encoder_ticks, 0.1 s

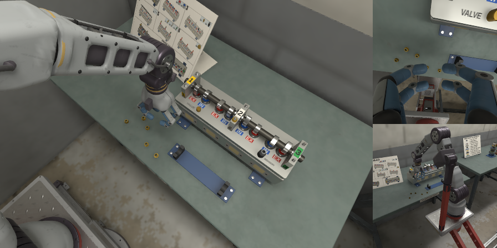R joints -4 27 109 -2 52 84, 737 28 1019, -13 -3 -99, 19 -98 1, 25, tips 19 -20 130, 18 21 131, -18 20 131, -18 -20 130. Torso joints 470. Base. Camera 558 -249 1639, 32 28 -91, 65 -76 -1
2003,2354,3286,2030,2639,3007,25,19,-20,130,18,21,131,-18,20,131,-18,-20,130,470,0,0,2048

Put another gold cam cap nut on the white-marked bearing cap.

1946,2361,3356,2001,2550,2850,25,19,-21,131,18,20,131,-18,20,131,-18,-20,130,470,0,0,2048
